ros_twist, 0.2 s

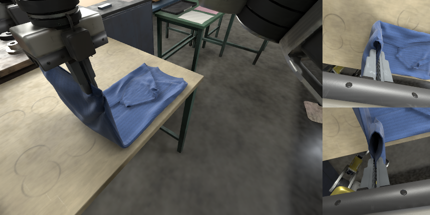R 352 145 1056, 0 0 -100, 79 -61 -1, 4. L 472 300 1055, 0 0 -100, 79 -61 0, 4. Base. Head 0 49. Camera 118 0 1256, 66 0 -75, 0 -100 0

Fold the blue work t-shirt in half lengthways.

right_twist: {linear: {x: 0.080, y: -0.060, z: 0.102}, angular: {x: -0.01, y: -0.02, z: -0.01}}
right_gripper: {position: 0.000}
left_twist: {linear: {x: 0.079, y: -0.058, z: 0.102}, angular: {x: -0.01, y: 0.01, z: 0.00}}
left_gripper: {position: 0.000}
cmd_vel: {linear: {x: 0.000, y: 0.000}, angular: {z: 0.00}}
head: {pan: 0.00, tilt: 0.00}
